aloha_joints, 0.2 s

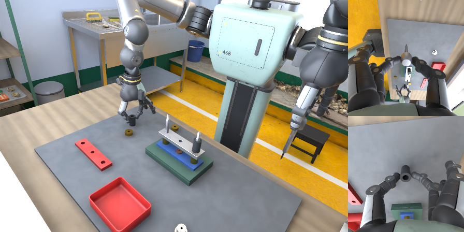R joints 118 40 -127 113 -66 13 -15, 490 -229 49, 0 -1 -100, -99 11 0, 24, tips 0 -22 145, 23 87 140, 0 19 147, -23 87 140. L joints 152 33 -140 98 -76 46 -48, 514 289 295, 0 -1 -100, 99 -10 1, 20, tips 0 21 145, 23 -78 145, 0 -17 146, -23 -78 145. Torso joints 674. Base. Camera 997 300 532, -70 -47 -54, -60 80 8
[2.656, 0.583, -2.443, 1.716, -1.333, 0.810, -0.832, 0.16, 0.000, 0.021, 0.145, 0.023, -0.078, 0.145, 0.000, -0.017, 0.146, -0.023, -0.078, 0.145, 2.064, 0.700, -2.209, 1.981, -1.153, 0.220, -0.257, 0.19, 0.000, -0.022, 0.145, 0.023, 0.087, 0.140, 0.000, 0.019, 0.147, -0.023, 0.087, 0.140, 0.674, 0.000, 0.000, 0.000]

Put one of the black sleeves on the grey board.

[2.657, 0.583, -2.443, 1.716, -1.333, 0.810, -0.832, 0.04, 0.000, 0.008, 0.140, 0.023, -0.079, 0.145, 0.000, 0.002, 0.137, -0.023, -0.079, 0.145, 2.071, 0.701, -2.206, 1.983, -1.159, 0.226, -0.256, 0.32, 0.000, -0.031, 0.145, 0.023, 0.095, 0.135, 0.000, 0.029, 0.147, -0.023, 0.096, 0.135, 0.674, 0.000, 0.000, 0.000]
